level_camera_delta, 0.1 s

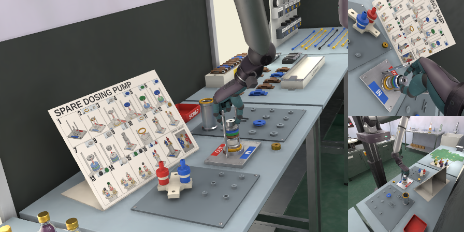R 107 456 1217, 5 98 19, -98 0 22, 18, tips 12 22 124, 15 65 125, 6 45 63, -10 42 56, -22 42 51. Base. Camera 1369, -4 32 95, 99 13 0

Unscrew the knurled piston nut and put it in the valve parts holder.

R502499500512563495495t503505500i500498500m500499510r500498509l501497508 B500500500
